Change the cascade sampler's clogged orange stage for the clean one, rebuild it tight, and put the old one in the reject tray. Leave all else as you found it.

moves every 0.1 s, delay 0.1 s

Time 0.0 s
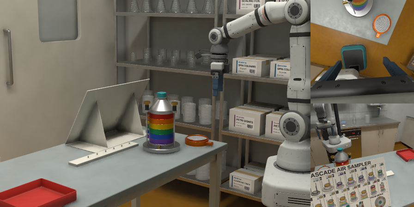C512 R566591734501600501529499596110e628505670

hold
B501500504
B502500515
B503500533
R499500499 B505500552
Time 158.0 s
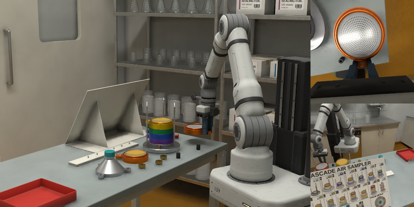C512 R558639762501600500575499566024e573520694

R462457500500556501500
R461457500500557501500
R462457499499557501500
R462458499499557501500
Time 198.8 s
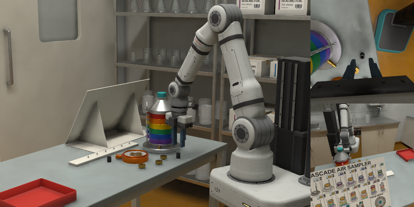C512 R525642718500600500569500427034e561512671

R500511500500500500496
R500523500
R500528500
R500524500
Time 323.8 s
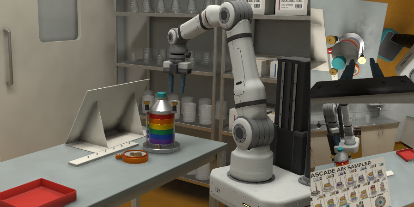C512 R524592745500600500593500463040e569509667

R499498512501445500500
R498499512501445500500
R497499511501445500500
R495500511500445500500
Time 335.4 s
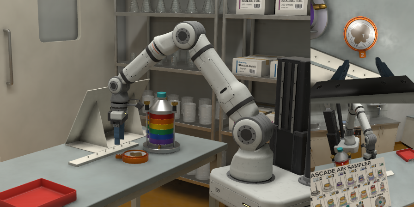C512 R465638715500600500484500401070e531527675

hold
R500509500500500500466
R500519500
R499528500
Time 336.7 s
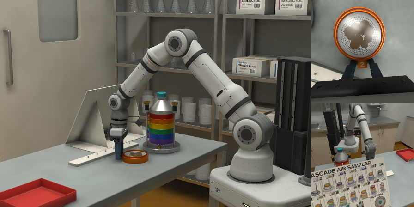C512 R465654715500600500484500401036e524534679

hold
hold
hold
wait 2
R500489500
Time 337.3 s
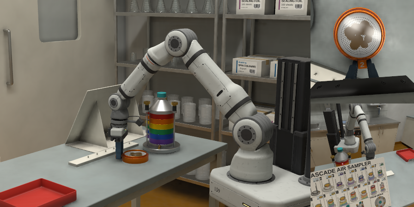C512 R465654715500600500484500401024e524534679

R499478499500498500500
R496471491500490500500
R492471481500480500500
R485481467501464500500
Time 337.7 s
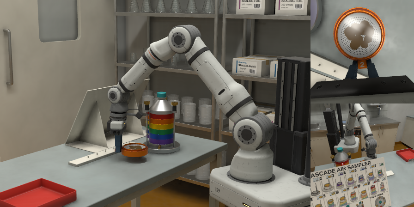C512 R464646713499600500494500400024e527530676

R480491456500451500500
R478498450500445499500
R478498450500444500500
R478497450500444500500
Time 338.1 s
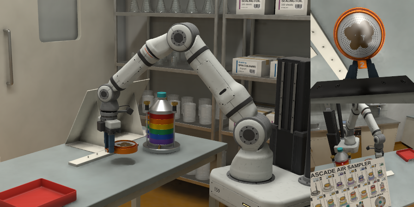C512 R455642694500600501561500421024e525528667

R477497450500444500500
R478498449500443500500
R478498450500443500500
R478498450500444500500
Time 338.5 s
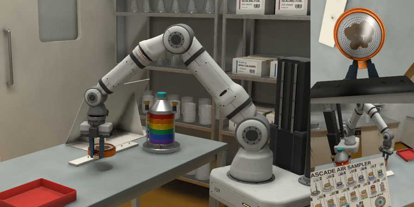C512 R446641673500600500600500493024e521529657

R478498450500444500500
R478497450500444500500
R478497450500444500500
R478498450500444501500
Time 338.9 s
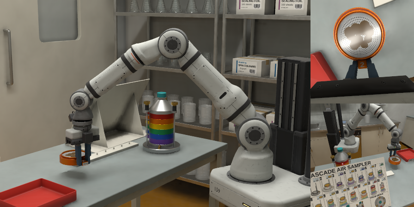C512 R436640652500600500572500569024e516532647

R478498450500443501500
R478497451500443501500
R477498451500444501500
R478498452500445501500
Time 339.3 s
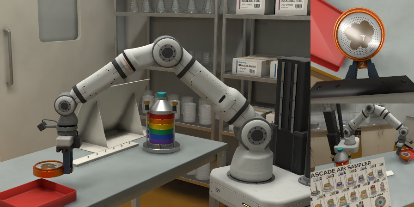C512 R426640630500600500497500600024e510537637

R480498455500449501500
R485503467500463501500
R491509481500478500500
R496508492499490500500
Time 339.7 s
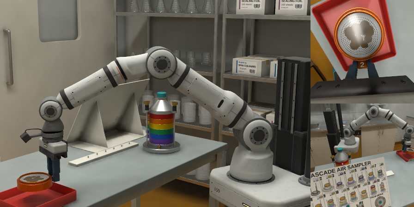C512 R419641614500600501438500578024e504545628

hold
hold
hold
R499509499500500501500
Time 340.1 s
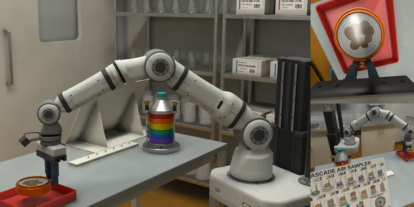C512 R418642613500600500434500575024e503548627

R498519497
R499524497
R500520499
R501514500
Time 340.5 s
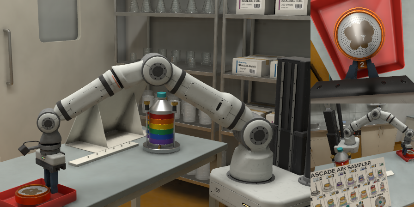C512 R418650612500600500433500575024e501551626

R500509500
hold
R500501500
hold
hold
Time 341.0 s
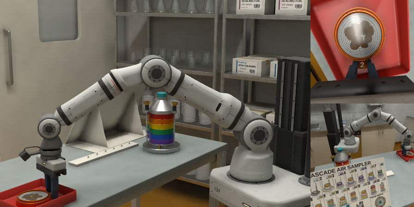C512 R418654612499600500433499575024e500552626

R500501500500500500513
hold
hold
hold
R500493500
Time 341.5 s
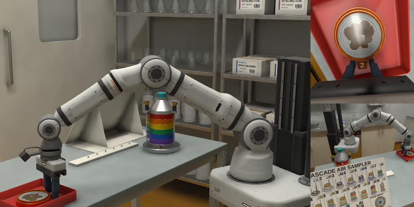C512 R418654612500600500433499575037e500553626

R500482500
R500467500
R501455500
R501448500
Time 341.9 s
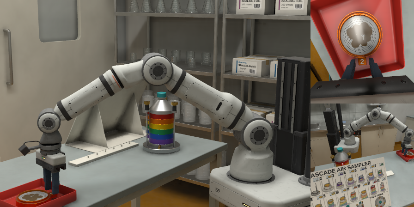C512 R418647612499600500434499575037e502549627

R500444500
R500450500
R501463500500500499500
R500478500
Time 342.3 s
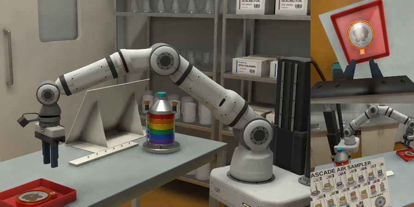C512 R418625612499600500434499575037e507542627

R500491500
hold
hold
hold
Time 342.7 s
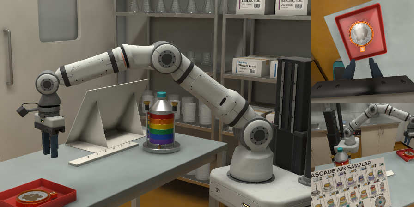C512 R418619612500600500434500575037e508541628

hold
hold
hold
hold
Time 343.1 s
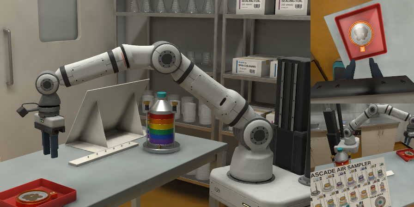C512 R418619612500600500434500575037e508541628

hold
hold
hold
hold
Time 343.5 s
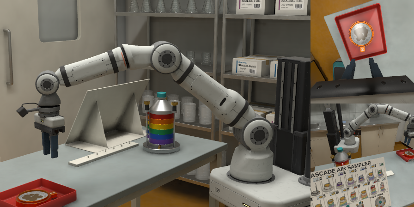C512 R418619612500600500434500575037e508541628

done
